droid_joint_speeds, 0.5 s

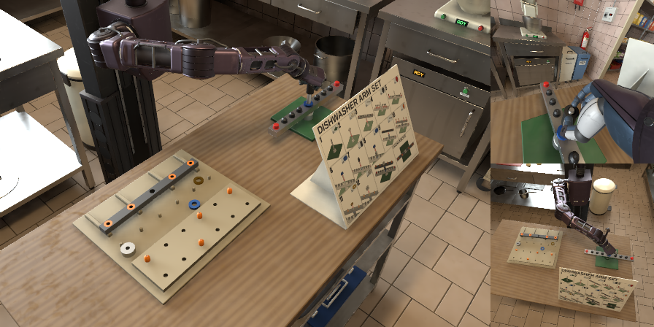R joints 99 0 -109 63 111 -30 35, 567 210 144, -22 42 -88, 85 53 4, 11, tips 14 22 91, 15 54 92, 5 38 53, -8 36 47, -18 35 43. Torso joints 670. Base. Camera 987 -953 913, -36 64 -68, 86 51 1

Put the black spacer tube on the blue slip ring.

[-0.14, -0.02, -0.05, -0.04, -0.08, 0.10, -0.01, 1.00, 0.000, 0.000, 0.000, 0.000, 0.000, 0.000, 0.000, 0.000, 0.000, 0.000, 0.000, 0.000, 0.000, 0.000, 0.000, -0.003, 0.000, 0.000, 0.000]
